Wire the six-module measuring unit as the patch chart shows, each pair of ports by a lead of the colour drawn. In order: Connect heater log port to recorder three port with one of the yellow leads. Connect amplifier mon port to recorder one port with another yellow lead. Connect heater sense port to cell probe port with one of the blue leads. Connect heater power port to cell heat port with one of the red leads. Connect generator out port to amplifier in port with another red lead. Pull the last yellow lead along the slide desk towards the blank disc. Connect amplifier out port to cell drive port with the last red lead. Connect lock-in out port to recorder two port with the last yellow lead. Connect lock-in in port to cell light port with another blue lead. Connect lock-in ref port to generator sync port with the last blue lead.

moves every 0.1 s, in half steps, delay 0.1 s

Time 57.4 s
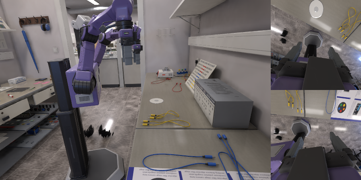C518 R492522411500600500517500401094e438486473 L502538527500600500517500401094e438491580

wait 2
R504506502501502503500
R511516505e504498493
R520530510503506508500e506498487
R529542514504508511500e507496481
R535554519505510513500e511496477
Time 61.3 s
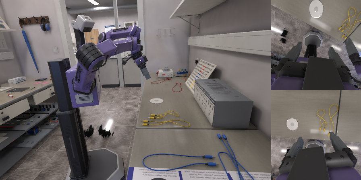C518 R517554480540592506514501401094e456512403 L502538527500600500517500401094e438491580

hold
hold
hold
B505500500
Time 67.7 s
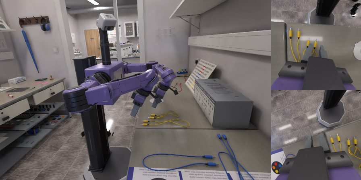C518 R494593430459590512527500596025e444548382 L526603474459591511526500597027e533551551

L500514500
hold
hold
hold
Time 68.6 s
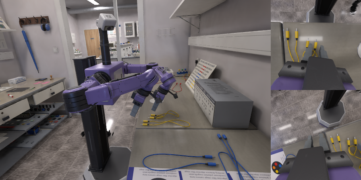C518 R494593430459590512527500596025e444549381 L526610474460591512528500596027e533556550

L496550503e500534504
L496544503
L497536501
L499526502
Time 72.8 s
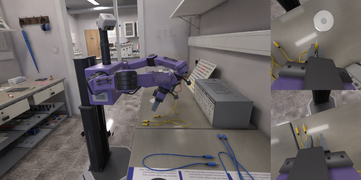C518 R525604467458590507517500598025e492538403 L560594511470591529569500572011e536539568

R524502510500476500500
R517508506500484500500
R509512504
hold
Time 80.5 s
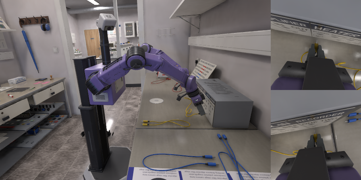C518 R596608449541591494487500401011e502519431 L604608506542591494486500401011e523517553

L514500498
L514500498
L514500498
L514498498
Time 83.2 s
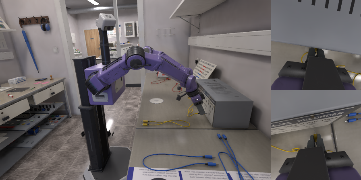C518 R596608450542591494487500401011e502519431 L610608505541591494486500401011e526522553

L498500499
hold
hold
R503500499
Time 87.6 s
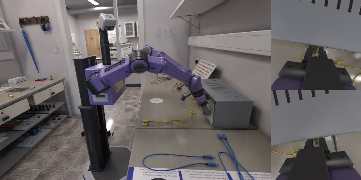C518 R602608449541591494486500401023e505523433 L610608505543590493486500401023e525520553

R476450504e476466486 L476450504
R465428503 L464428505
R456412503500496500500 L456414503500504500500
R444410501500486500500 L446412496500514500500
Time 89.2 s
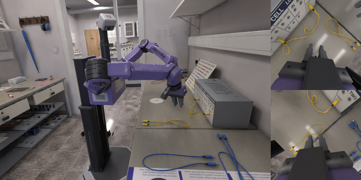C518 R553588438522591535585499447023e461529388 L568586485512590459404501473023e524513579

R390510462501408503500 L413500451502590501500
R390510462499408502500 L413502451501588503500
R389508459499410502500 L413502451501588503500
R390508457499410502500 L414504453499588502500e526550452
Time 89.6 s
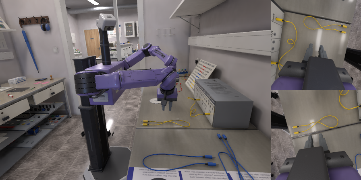C518 R537589432505591541600499490023e454536385 L555586478493591458402501518023e528519577

R389510454501410503500 L414508453500588500500e520550441
R391510455501408503500 L415516456500588500500
R391510453501408503500 L416526457500588500500
R391508453499408502500 L416534457500588500500
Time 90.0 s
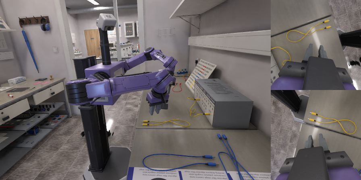C518 R519590425484591539591499540023e446543382 L541587470473591468423500564023e532527567

R390508451499408502500 L416540459500588500500
R390508451498410504500 L417542460500588500500
R399508453498414504500 L421542461500584500500
R425508463499432502500 L442534469500564500500
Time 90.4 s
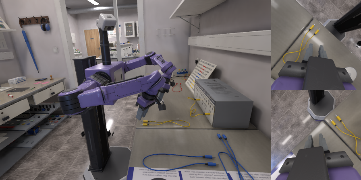C518 R501591417467591525559499581023e438552381 L527593463461591485465500594023e531535552

R452506474500454500500 L461524479500542500500
R471504486499472502500 L478516489500524500500e491524473
R478502491499480502500 L483512494500518500500e494520481
R482500491499482502500 L486512493500518500500e492518480
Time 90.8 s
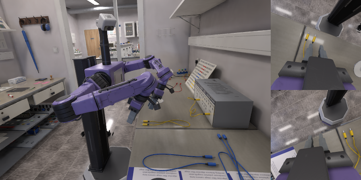C518 R490592412460591512529500596023e432557382 L518598458458591499497500600023e528541541

R481502489500484500500 L484512492500518500500
R480502490499484502500 L484514492500518500500
R478502489499482502500 L484518492498518499500
R476500490499480502500 L480526490498522499500
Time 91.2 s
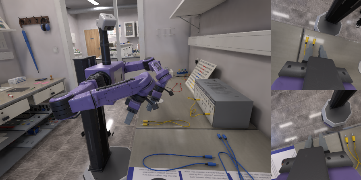C518 R487593410459591509521500598023e430555382 L516600457458591503506500600023e526542538

R478500489500480500500 L483530489500522500500
L486528493
L493520496500508500500
hold
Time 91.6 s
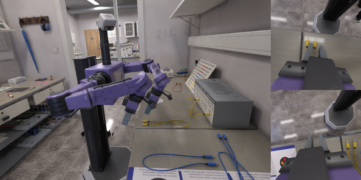C518 R483593409458591504510500599023e426553383 L513605455459591508518500598023e524546533

hold
L502500501
hold
hold
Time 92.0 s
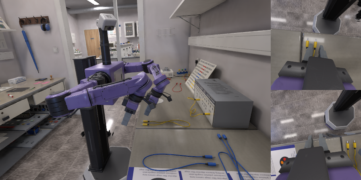C518 R483593409458591504510500600023e426553383 L513606455459591508519500598023e524546533

hold
L499508502500498500500
L497516501
L493530501500496500500
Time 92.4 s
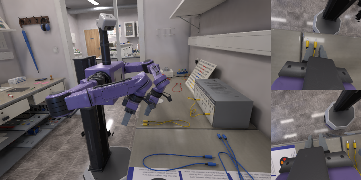C518 R483593409458591504510500600023e426553383 L513606455459591508518500598023e524546534

L490540502500494500500
L490546502500494500500
L495548502500494500500
L496542500
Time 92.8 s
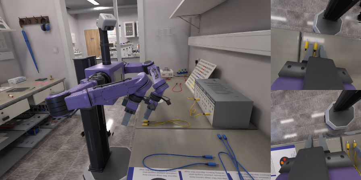C518 R483593409458591504510500600023e426553383 L511614455458591506515500599023e525549534

L497536501
L499526502
L500516500
L500508500
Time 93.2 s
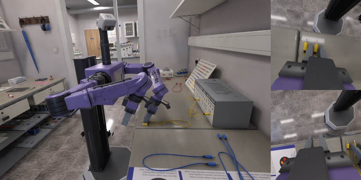C518 R483593409458591504510500600023e426553383 L511619455458591506514500599023e525552534

L500504500500500500477
hold
hold
hold
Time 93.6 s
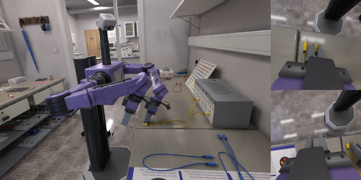C518 R483593409458591504510500600023e426553383 L511619455458591506514500599011e525552534

L500498500
L500494500
L499484502
L504470506500502500500
R501500503 L511458514500508500500e506484510
R507502508 L526448528500518500500e510480520
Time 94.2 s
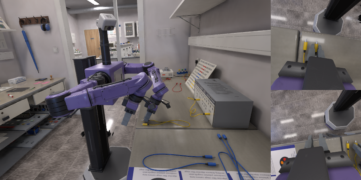C518 R483593409458591504510500599023e426553383 L511615456459591506516500599011e525550535

R521502517 L542442547500528500500e515476525
R541506531 L563442571500542500500e520474537
R561508548500502500500 L580444591502552501500e521472544
R583514567 L594448604502562501500e522476551
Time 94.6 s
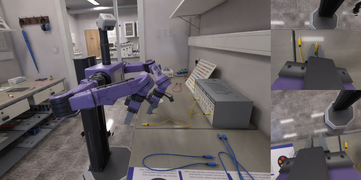C518 R487593412458591504510500600023e430553382 L518607464460591513532500595011e527547538

R596516587 L599448607502564501500e520476550
R594520604500502500500 L591454600502560501500
R582524614 L579460588502554501500
R563530613 L560470567502540501500
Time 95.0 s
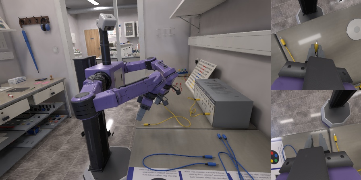C518 R504597428457590504511501599023e456556382 L536598483468591527565500576011e532542549

R544534606501502498500 L543478548501530498500
R526536584 L525488526
R514536562
R505530536
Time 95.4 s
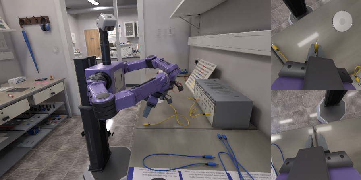C518 R510602443458590504512501599023e468559386 L541595489472591531574500567011e532540552

R500522518
R499512506
hold
hold
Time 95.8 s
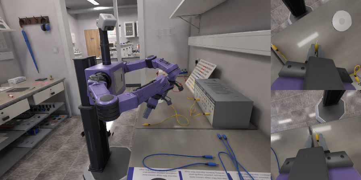C518 R510606446458591505512500599023e471562387 L541595489472591531574500567011e532540552

hold
R503506499500498500500
R503516499503496499500
R504530500502492501500
R504542500502490501500
R506546501500490500500
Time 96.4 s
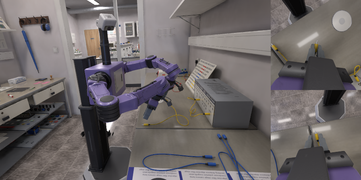C518 R510609446458591504509500600023e472564388 L541595489472591531574500567011e532540552

R506548501500492500500
R504542502e502528505
R502536501e498526504
R500526500
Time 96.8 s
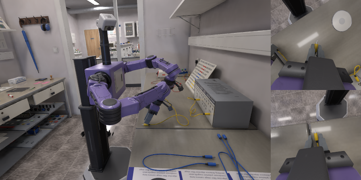C518 R511616446457590503505500600023e472567388 L541595489472591531574500567011e532540552

R500516500
R500508500
R500502500501500498477
hold
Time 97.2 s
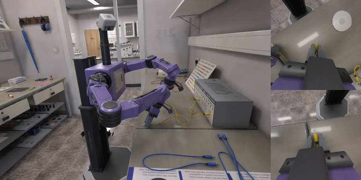C518 R511619446457590503505499600023e472570389 L541595489472591531574500567011e532540552

R500500500
hold
L499498502
R499492502 L503496504500492500500
R500482500 L508492506500482500500
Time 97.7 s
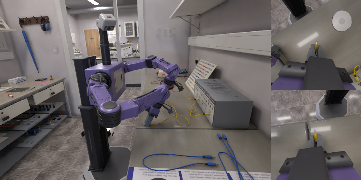C518 R511619446458591503505499600011e472570389 L541595489472591531574500567011e532540552

R504466502500504500500 L515486510500464500500
R508452502499512502500 L522478515500448500500
R520436505499526502500 L529470519500430500500e509484545
R530424506499540502500 L536466522500420500500
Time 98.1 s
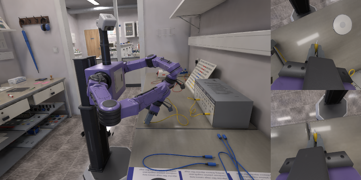C518 R512615446458591504507499600011e472567388 L543593490468591526562499578011e533538555

R547414509500558500500 L540464524499412502500
R559412511500572500500e509462500 L542462523500410500500
R567410513500582500500e512470503 L542462523498410499500
R572410513500586500500 L543462521500410500500
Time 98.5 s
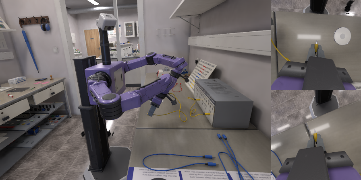C518 R519602447461591515536500593011e474560388 L549588494459591508518500598011e534535564

R574412512500588500500 L546468525500410500500
R574418512502588501500 L547472523500410500500
R575432510502590501500 L548480526500410500500e490480571
R576446508500588500500 L548486524498410499500e488484570
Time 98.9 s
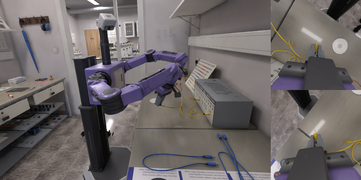C518 R531587449473590533576500564011e476555389 L557582498461591486466500594011e533530576

R577466507500590500500 L550492525500410500500e484486568
R577482507500588500500 L550496525500412500500
R578492505501588498500 L551498527501412498500
R578498505501588498500e505498503 L551500527501410498500
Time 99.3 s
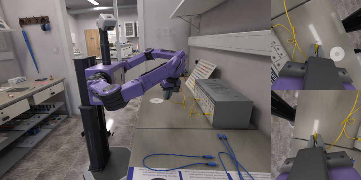C518 R544580451492590542598501518011e477552390 L565580502473591468423500564011e531527587

R579500503501588498500e505500503 L553500528501410498500
R577502502500590500500e511498505 L554500531500410500500
R578504500500588500500 L553502533500410500500e473468527
R576506499498588499500 L553502533500410500500e472466520
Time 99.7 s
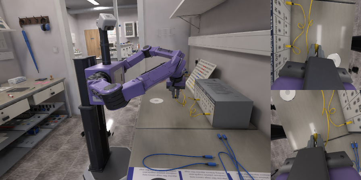C518 R557579451513590541594501467011e478551390 L574580506493591459402500517011e527522595

R576510499499588497500 L552506534500410500500
R575512497499590497500 L554506535500410500500
R573516496499590497500 L553510537501410498500
R573518496498588499500 L551512536501410498500
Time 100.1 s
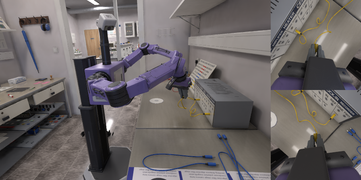C518 R571581451534590527561501421011e484548394 L584581513516591462409500460011e521514596

R572520495498588499500e548480539 L552512539501410498500
R569522496500586500500 L550512540500410500500
R563528495498578499500 L550512540500410500500e481462430
R555538496498564499500 L546516538500414500500e485472426
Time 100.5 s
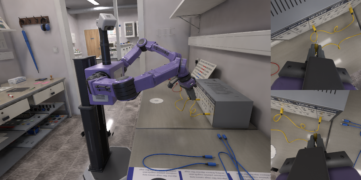C518 R582583451542590510520501402011e490545399 L592583519532591473436500423011e518507590

R546546496498546499500 L541528534501426498500e495486428
R538552496498530499500 L533544527500442500500
R529548496498516499500 L525566517500460500500
R522538495 L518580509500476500500
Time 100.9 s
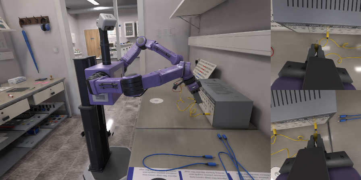C518 R591590450542590496489501401011e497545406 L599588524540591490475500403011e517504578

R517524497500502500500 L514586503
R515512496 L513580500
R514504498 L514566498
R512500499 L514548498
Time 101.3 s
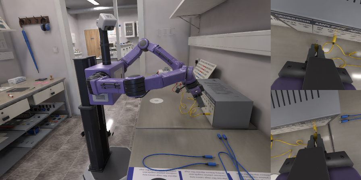C518 R594595449542590494486501401011e499547409 L602601525541591494486500401011e521509571

R509500500 L516528499
L514512498
L514504498
L512500497
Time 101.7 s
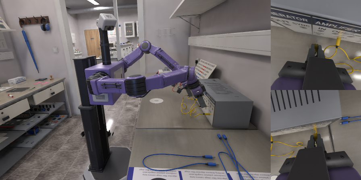C518 R596596449542590494486500401011e500547410 L605608525541591494486500401011e524513569

L510500498
hold
hold
hold
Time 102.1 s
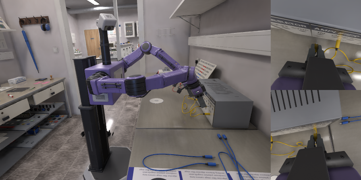C518 R596596449542590494486500401011e500547410 L607608525541591494486500401011e525514569

hold
L507500499
L515500496
L518500495
L517498497501498498500
L514500498
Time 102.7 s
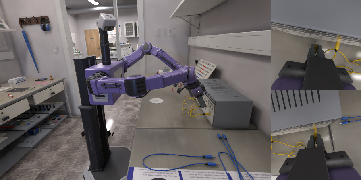C518 R596596449542590494486500401011e500547410 L609608524541591494486500401011e526516568

L513498500
L512500499
L512498497
hold
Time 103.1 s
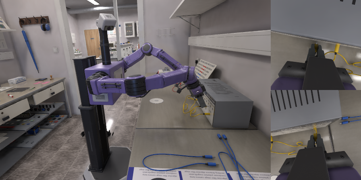C518 R596595449542590494486500401011e500547410 L610608524541591495487501401011e527517567

hold
hold
L514500498
L521500497
L525500494
